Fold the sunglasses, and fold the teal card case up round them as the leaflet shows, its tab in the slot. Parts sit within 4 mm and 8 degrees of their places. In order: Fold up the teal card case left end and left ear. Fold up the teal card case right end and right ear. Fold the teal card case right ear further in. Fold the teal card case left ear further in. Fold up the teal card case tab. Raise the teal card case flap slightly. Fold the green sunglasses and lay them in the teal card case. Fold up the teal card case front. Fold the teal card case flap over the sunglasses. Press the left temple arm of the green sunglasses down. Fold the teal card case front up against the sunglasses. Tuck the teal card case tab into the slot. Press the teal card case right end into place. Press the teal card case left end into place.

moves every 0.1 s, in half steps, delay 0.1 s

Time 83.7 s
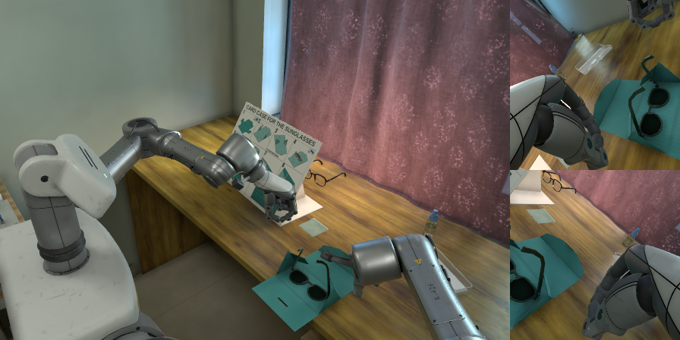C530 R561669414495599509552495585000t519547619i520557620m507548571r489545563e557610302 L517662468505600500400505496000t519455622i520442624m507453574r489455565e416626517

Rt500502499i501498499m500501497r500501497 L529554476483438493500
Rt499496502i500504502m500501497 L538560463478440490500e568574472
Rt499494502i498505502m500501499r500501499 L529546469483460493500
Ri499504502m500500503r500499503 L512518486
Rt501506498i501494498m500499505r500498505
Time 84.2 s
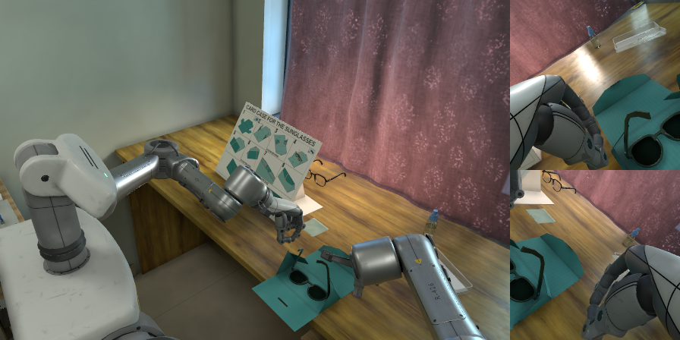C530 R561669414495599509552495585000t519543620i521560622m507549566r489547559e557610302 L525675462513598488415505447000t519455622i520442623m507453574r489455565e429641512

Rt504517493i503484491 L497498501500500500500
Rt505523489i504479486m500500501r500500501
R497498501t503517492i504484490m500501497r500501497 L499502497
R494500505500504500500t502510495i503490494m500500497 L509510487
R490502510502506501500t501504498i502496497m500500497r500501497 L521520476503498499500
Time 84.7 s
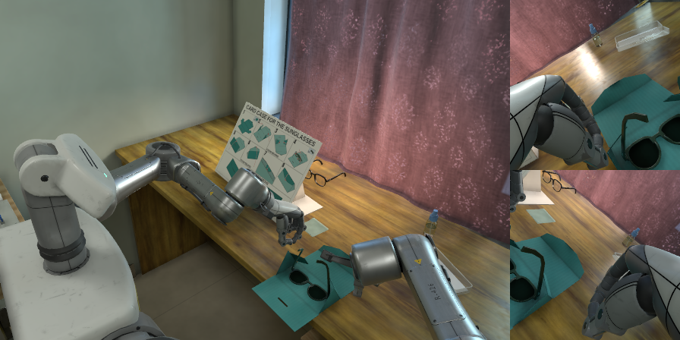C530 R561669414495599509552495585000t519547619i520557620m507548570r489546562e557610302 L525675461513598487416505446000t519455622i520442623m507453574r489455565e430642511

R490504515502508501500t500498501i498501501m500501497r500501498 L527520468503500499500
R490506515502510501500t499494503i495506503r500501498 L529516464504504501500
R488504514502510501500t499495502m500500502r500499502 L527518465508510503500
R488504514503508502500t501502499i500498499m500498505r500498504 L526522467509518504500
R490504515503508502500t503514494i502486492m500498506r500498504 L523528470509526504500
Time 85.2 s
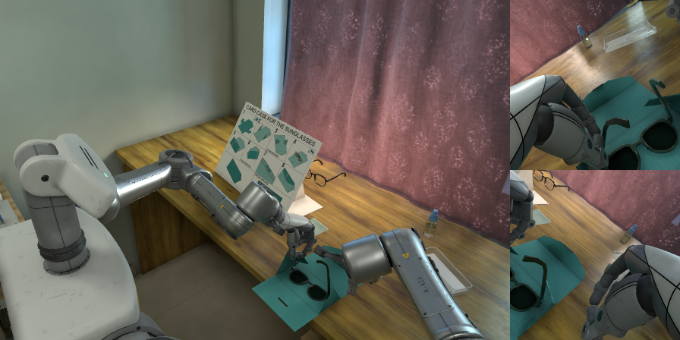C530 R559670418495599511559494581000t518542621i521561623m507549566r489547559e558611306 L532681453512599491414505449000t519455622i520442623m507453574r489455565e440645506

R490504515502508501500t505523489i504478486m500500502r500500502 L521532473509528504500
R490504515502510501500t504517492i501484490m500501498r500501498 L516534480508522503500e518506488
R488504514501510503500t502510495i499490494m500500497 L511532484504516501500e511508491
R488504514501508503500t501505498i502495497m500500497r500501497 L508530488i500502499
R488504514502508501500t500499501i501501501m500501497r500501497 L503524492500502500500
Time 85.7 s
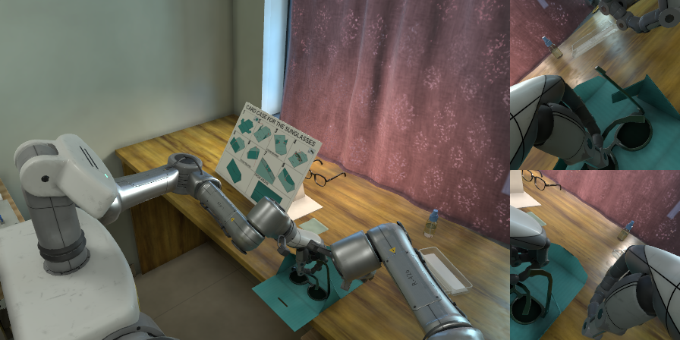C530 R557672422493599513565494576000t519546619i520556620m507548569r489546561e560612311 L538690447507600497405505468000t519455622i520442623m507453574r489455565e446647503

R488506514502510501500t499495502i500505502r500501498 L501492496
R488504514502510501500m500500502r500500502 L496456502t500499499
R488504514503508502500t500501499i500499499m500499505r500498505 L477446526498500499500
R489504512503508502500t503513494i503487493 L455454551496500499500
R493502510t505522489i505479487r500499502 L442458567494500498500e418468548
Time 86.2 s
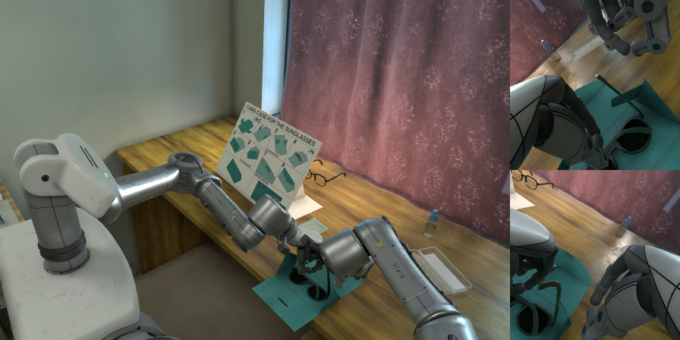C530 R554674426492598516571494570000t518542621i520560622m507548569r489546561e561613316 L537686448507600496405505469000t519455622i519442623m507453574r489455565e445645504

Rt504517492i501484490m500501498r500501498 L438462572494500498500e410466545
Rt502510496i499491495m500500497 L438462572494500498500e404466541
Rt501505498i502496498m500500497r500501497 L440462573494500498500
Rt500498501i499502501m500501497r500501497 L438462572494502498500
Rt499494502i495506502r500501498 L442466567t501498499
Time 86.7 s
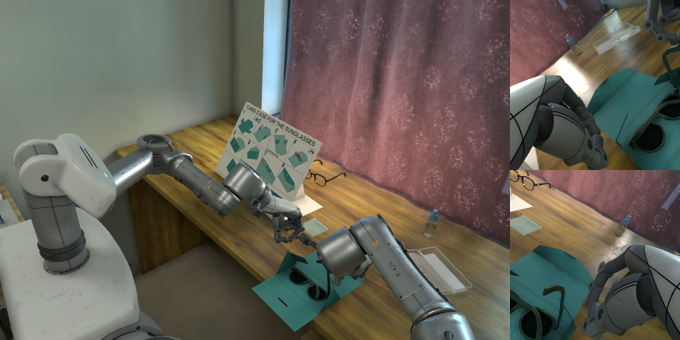C530 R554674427492598517573494568000t519547619i525556620m507548568r489546561e561614317 L522676467509599491405506469000t519455622i519442623m507453574r489455565e420636515

Rm500500502r500500501 L464478541497500501500
Rt500502499i500498499m500498505r500498504 L488492514
Rt503514495i503486493r500498504
Rt505523489i504479486
Rt504517492i500485490m500501498r500501498
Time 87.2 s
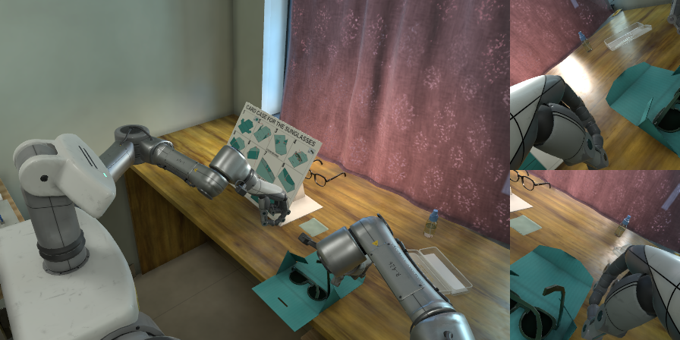C530 R554674427492598516573494568000t519546619i524557621m507548571r489545562e561614317 L514671476509599488405505469000t519455621i519442623m507453574r489455565e407631518

Rt502511495i497491495m500500497
R497496498t501505498i502495498m500500497r500501497
R496496499t500499501i499501501m500501497r500501497 L499498497
R496498499t499495502i495505502r500501498
Rm500500501r500500502
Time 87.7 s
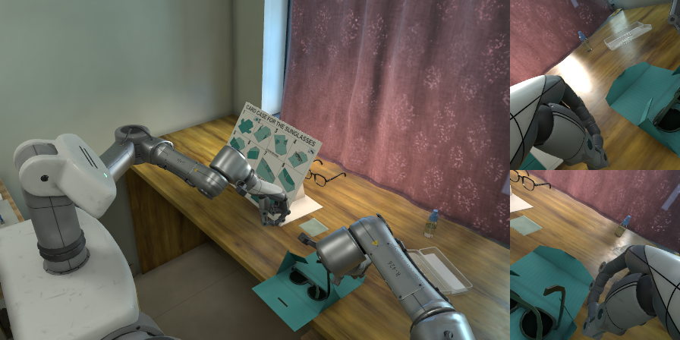C530 R553674427492598517573494568000t519546620i523557621m507548567r489547559e561614317 L514671476509599488405505469000t519455621i519442623m507453574r489455565e407631518

Rt500501499i500498499m500499505r500498505
Rt503513494i503487492
Rt505522489i504479486m500500502
Rt504519491i500484489m500500498r500501499
R493504507t503513494i497489494m500500497r500501497
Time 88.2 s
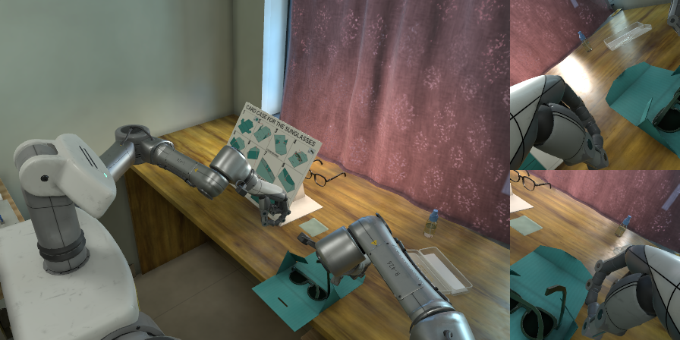C530 R553674427492598516573494568000t519547619i523557620m507548571r489545563e561614317 L514671476509599488405505469000t519455621i519442623m507453574r489455565e407631518

R481514524499502502500t501506498i502494497m500500497
R472518534t500501500i502500500m500501497r500501497
R468516536498500499500t499495502i501505502m500501497 Lt501497500
R468514536497496498500m500500501r500500501
R468516536495492494500m500499504r500499503
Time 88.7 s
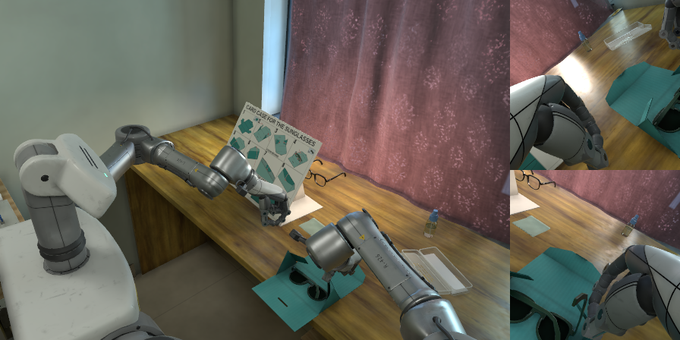C530 R548678434492598516573495568000t519545620i522559622m507549566r489547559e562616326 L514671476509599488405505469000t519455622i519442623m507453574r489455565e407631518

R470522533494484491500t502509496i501491495m499499506r500498504
R473526532494476491500t504519491i503481489m500500503r500499503
R476530527494472491500t504521489i503480487m500501500r500501500
R480536522496472492500t503514494i503487493m500500497r500501497
R483536517496480495500t501507497i502494497m500500497
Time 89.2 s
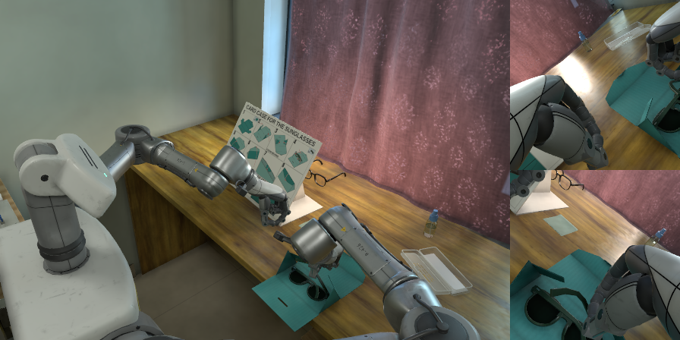C530 R541684443497600509560495579000t519546619i520556620m507548571r489546563e561619338 L514671476509599488405505469000t519455622i519442624m507453574r489455565e407631518

R488532511t500501499i501500500m500500497r500501497
R492512504t499493503i500508504m500499512r501497511 Lt501498499
R496484499499504497500t498491503i499509504m500499509r500498508
R497472498495510494500t498490502i499508503m500500507r500499506
R497480501488518492500i499504500m499500504r500500504
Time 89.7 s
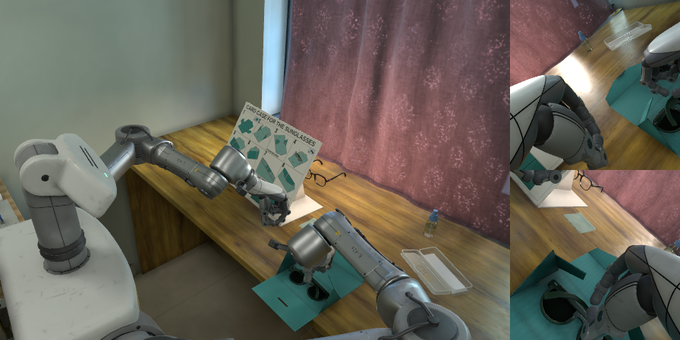C530 R539689445499600506554495584000t518540622i520563623m507547577r489544568e561622343 L514671476509599488405505469000t519455622i519442624m507453574r489455565e407631518

R497488501485522490500t499495500i499504500 Lt500499499
R497490501485524487500i499502500m500500502
R497492498485524487500t499496500i499504500
R497492498485524487500i499503500
R498492499487518491500t500499500
